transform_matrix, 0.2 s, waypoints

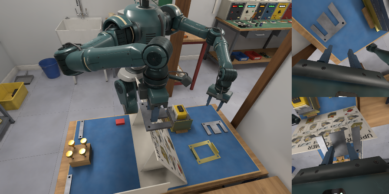R 444 -422 326, 0 0 -100, 81 -59 0, 40. L 541 17 104, 0 0 -100, -100 0 0, 50. Base. Camera 641 -699 693, -48 58 -66, 75 66 4
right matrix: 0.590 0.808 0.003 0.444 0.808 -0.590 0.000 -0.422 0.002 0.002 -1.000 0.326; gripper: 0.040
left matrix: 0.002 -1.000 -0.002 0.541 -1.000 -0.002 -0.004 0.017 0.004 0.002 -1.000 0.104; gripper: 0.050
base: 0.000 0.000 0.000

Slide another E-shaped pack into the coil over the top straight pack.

right matrix: 0.597 0.802 0.002 0.450 0.802 -0.597 0.008 -0.358 0.008 -0.003 -1.000 0.327; gripper: 0.028
left matrix: 0.002 -1.000 -0.002 0.541 -1.000 -0.002 -0.005 0.018 0.005 0.002 -1.000 0.104
